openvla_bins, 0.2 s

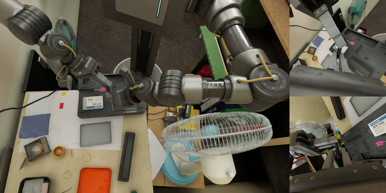R -154 -50 613, 59 50 63, -74 4 67, 24. L -137 -7 622, -74 2 67, 64 -27 72, 10. Base. Camera 1529, 10 -37 -92

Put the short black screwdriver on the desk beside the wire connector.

134 126 135 128 128 128 56 128 128 128 73 130 177 0 128 128 128
